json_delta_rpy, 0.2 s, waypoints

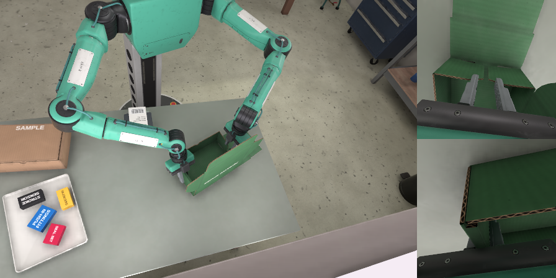R 668 -201 23, 42 2 -91, -6 100 -1, 10. L 651 43 81, 2 -8 -100, 100 6 2, 29. Base. Camera 976 -490 1058, -35 40 -85, 54 82 17

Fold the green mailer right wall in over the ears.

{"right": {"position": {"x": -0.3, "y": -0.8, "z": -29.3}, "rotation": {"roll": -0.1, "pitch": -0.9, "yaw": -0.5}, "grip": 0.07}, "left": {"position": {"x": 0.7, "y": 1.5, "z": -15.7}, "rotation": {"roll": 0.4, "pitch": 0.8, "yaw": -0.1}, "grip": 0.28}, "base": {"forward": -0.1, "left": 0.0, "turn_left": 0.0}}
